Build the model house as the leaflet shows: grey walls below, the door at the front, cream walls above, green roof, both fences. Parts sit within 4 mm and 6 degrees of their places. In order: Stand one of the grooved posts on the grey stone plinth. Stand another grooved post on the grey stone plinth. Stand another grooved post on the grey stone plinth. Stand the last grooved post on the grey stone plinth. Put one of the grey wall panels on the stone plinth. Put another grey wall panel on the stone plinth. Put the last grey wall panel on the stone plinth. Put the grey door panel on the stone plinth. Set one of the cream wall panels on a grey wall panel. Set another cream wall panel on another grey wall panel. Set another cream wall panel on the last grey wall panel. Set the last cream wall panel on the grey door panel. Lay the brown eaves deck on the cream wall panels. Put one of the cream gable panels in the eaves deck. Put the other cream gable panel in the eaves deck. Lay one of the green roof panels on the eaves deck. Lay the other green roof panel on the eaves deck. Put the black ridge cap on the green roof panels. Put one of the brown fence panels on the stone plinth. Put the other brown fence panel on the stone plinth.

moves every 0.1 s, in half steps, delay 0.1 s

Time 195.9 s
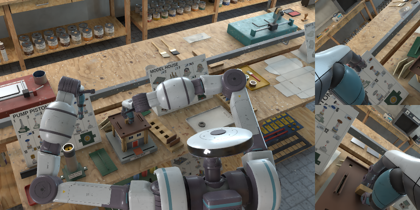C541 R475816583499600509457492590009t521543653i534571654m509573654e600741566 L415787572499600500515500401119t522514652i530370654m506370654e399796454

hold
R502498500t504521493i497489496m499491496
hold
hold
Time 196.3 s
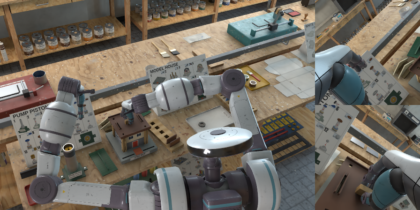C541 R475816583500600509458491590009t521543653i534571655m509572654e600741566 L416786572499600500515500401119t522514652i530370654m506370654e399796454

R500504498
R502508498
R502510498
R500508500
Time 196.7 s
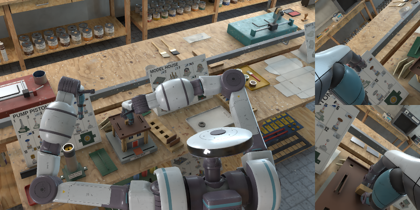C541 R475817583500600509458491590009t521543653i533571655m509572654e600741566 L415787572499600500515500401119t522514652i530370654m506370654e399796454

R500508500
hold
R500502500
hold
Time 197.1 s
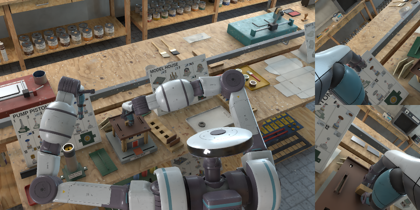C541 R475819583500600509457491590009t521543653i533571655m509573654e600742566 L415786572499600500515500401119t522514652i530370654m506370654e399796454

hold
R500502500t502511497i499494498m500496498
R500504500t499500500i500499500m500499500
Rt500499500i500501500m500501500
hold
Rt500500499i500501500m500501500
Rt500499500i500501500m500501500
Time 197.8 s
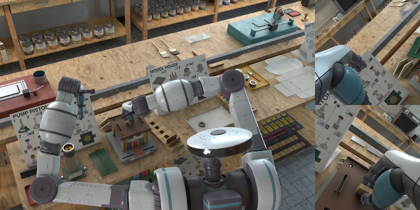C541 R475819583500600509458492590013t521541653i534573655m509574655e600742567 L415787572499600500515500401119t522514652i530370654m506370654e399796454

Rt500495500i500505500m500505500
Rt501492500i500509499m500508499
Rt501491500i500507500m500506500
Rt501493500
R500498500t500503500i500496500m500496500
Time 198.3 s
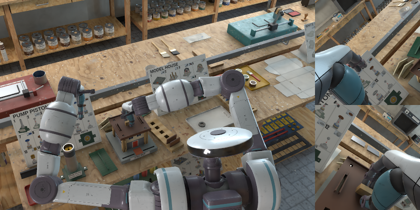C541 R475819583500600509458492590027t522534653i534581654m509581654e600742567 L415786572499600500515500401119t522514652i530370654m506370654e399796454

R500492500m500495500
R500482500t500508501i500495500m500495500
R500470500t500504500i500496500m500495500e501482492
R498462502t500504500i500496500e501478490
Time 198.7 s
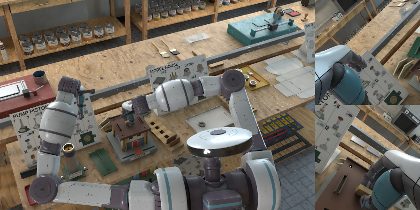C541 R475816583500600509457491590018t522538653i534576655m509576654e600741566 L415787572499600500515500401119t522514652i530370654m506370654e399796454

R494458506t500501500i500499500m500499500e500488494
R483460519t500507498i499497499m499497499e495520508
R466470536500498500500t500501500i500499500m500499500e481536513
R452486553500496500500t500502500e465536508
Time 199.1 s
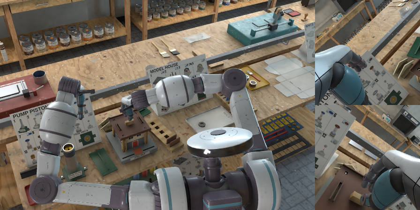C541 R473808585500600509457492590009t522543652i533573654m509573654e599743567 L416786572499600500515500401119t522514652i530370654m506370654e399796454

R438500566500496502500t500508498i500496499m500496498e454544507
R433514571500496504500t500500501i501500500m500501500e449580518
R433524573e441598518
R435536573502498504500i500502501e440586508
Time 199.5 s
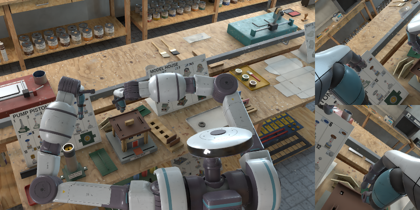C541 R460808599499600508455492589005t522546652i534571654m509571653e587757569 L415786572499600500515500401119t522514652i530370654m506370654e399796454

R435544571502496504500e440562496
R440554564502496504500e439548490
R446564556
R455574545502498504500
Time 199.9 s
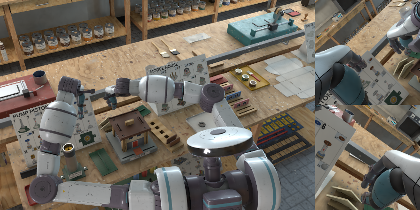C541 R447818614498600508453492588010t522543654i534572655m509573654e574769567 L415787572499600500515500401119t522514652i530370654m506370654e399796454

R468572534e472572498
R483568521e486570503
R491560511e494550502 Le500500496
R496546504e500530502
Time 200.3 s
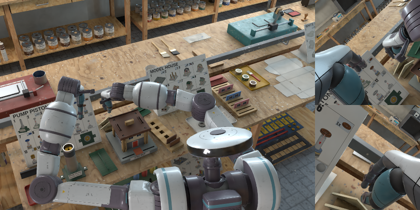C541 R442833620497600508452492588010t522543654i533572655m509573654e569782567 L415787572499600500515500401119t522514652i530370654m506370654e399796454

R498526500e500512500
R500514498 Le500500498
R500506500
hold
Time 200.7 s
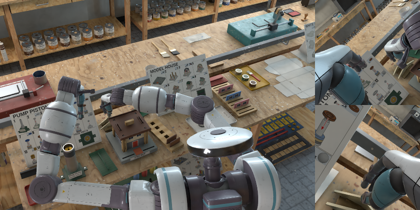C541 R441838620497600509453491588010t522543654i533572655m509573654e569784567 L415787572499600500515500401119t522514652i530370654m506370654e399795453

hold
hold
R500508498500498500500
R502518498
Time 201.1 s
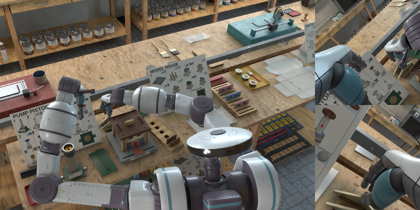C541 R441838620497600509452491587010t522543654i533572655m509573654e569785567 L415786572499600500515500401119t522514652i530370654m506370654e399795454

R502530500
R502532500
R500530500
R500524500
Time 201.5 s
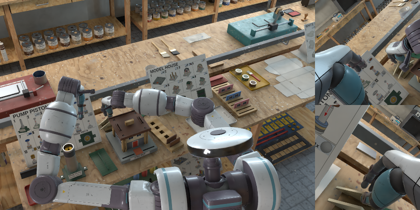C541 R442844620497600509452491587010t522543654i533572655m509573654e570788568 L415787572499600500515500401119t522514652i530370654m506370654e399795454

R500516500e500524500
R500510500e502526500
Re502516500
hold
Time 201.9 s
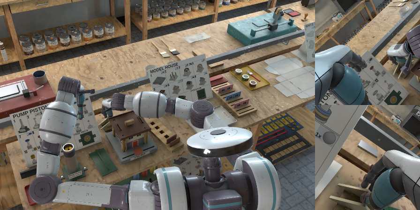C541 R442848620497600509452491587010t522543654i533572655m509573654e570793568 L415787572499600500515500401119t522514652i530370654m506370654e399795453

hold
hold
Rt500505500i500497500m500497501
Rt500507500i500495500m500496501
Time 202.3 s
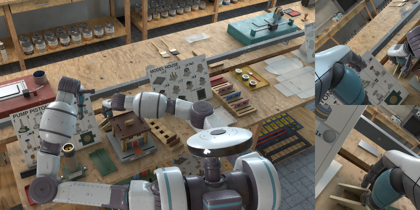C541 R442847620497600509452491587010t522543654i533572655m509573654e570793568 L415786572499600500515500401119t522514652i530370654m506370654e399795453

Ri500494500m500495500
Rt500501499i500499499m500494499
Rt500505498i500498499m500498499
Rt501511496i499496498m499497498
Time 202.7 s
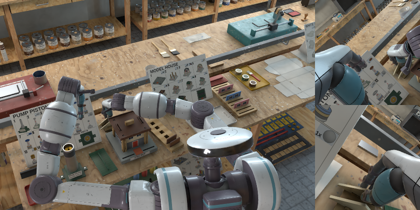C541 R442847620496600509452491587003t522545654i534569655m509569655e570793568 L415786572499600500515500401119t522514652i530370654m506370654e399795453

Rt501516495i499493498m499496497
Rt501516495m499494497
hold
hold
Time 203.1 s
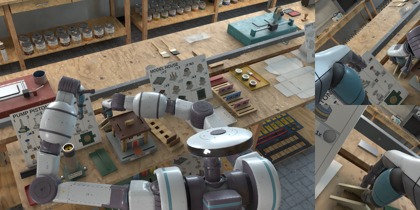C541 R442847620497600509452491587001t522548653i534569655m509569655e570793568 L415786572499600500515500401119t522514652i530370654m506370654e399795453

R500496500i498493497
R500492500
R500486500
R500484500
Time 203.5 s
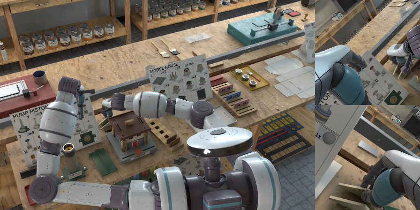C541 R442846620497600509452491587001t521548653i534569654m509569655e570792568 L415787572499600500515500401119t522514652i530370654m506370654e399795453

R500480500
R502476500
R504464500500496500500
R506452502500492500500
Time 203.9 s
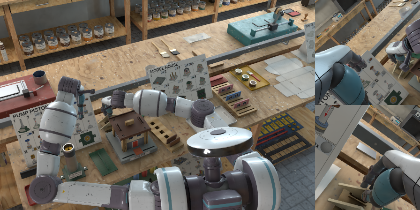C541 R442840620496600509451491587001t521548653i534569654m509569655e571789568 L415787572499600500515500401119t522514652i530370654m506370654e399795453

R512438501500484500500e525470510
R520434501500476500500e537468515
R526436502498468500500e545478519
R528442502498462502500e551486518
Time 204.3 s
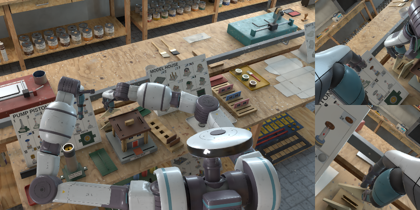C541 R445827620495600508437491577001t521548653i534569654m509569655e577784571 L415786572499600500515500401119t522514652i530370654m506370654e399796454

R530450502498460500500e549484519 Le502500498
R530452502498460502500e545472515
R532464498498460500500e545474513
R534458496498460502500e543464511
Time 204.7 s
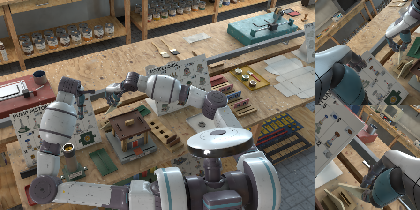C541 R451817620493600506418491556001t521548653i534569654m509569655e587778574 L415786572499600500515500401119t522514652i530370654m506370654e399795453

R537462489498460500500e545482509
R539456485498460500500e537498509
R543462479498460500500e539510509
R545464477496460500500 Le500506502
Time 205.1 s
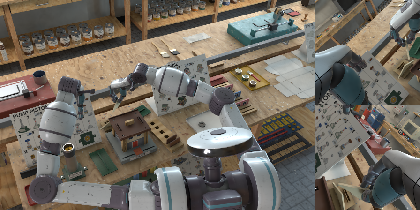C541 R460809617492600504405491530001t521548653i534569654m509569655e596777576 L416787572499600500515500401119t522514652i530370654m506370654e399794453

R548460471496460500500
R552466464498460500500e535514510
R553458458498460500500e538500505
R557460452498460500500 Le500500498
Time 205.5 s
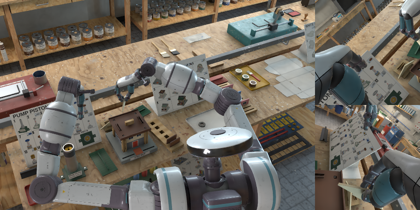C541 R470801609491600501400491502001t521548653i534569654m509569655e604779578 L415787572499600500515500401119t522514652i530370654m506370654e399795453

R557462448498460500500
R559476448498460498500
R559484450498460498500e532512504
R557502450496460498500e530518504
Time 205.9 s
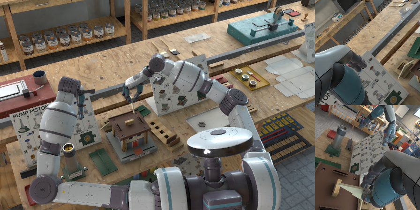C541 R482795598490600499404491473001t521548653i534569654m509569655e612781579 L415787572499600500515500401119t522514652i530370654m506370654e399795453

R549526454496466498500
R538550465498474498500
R521560481498484498500
R507556491
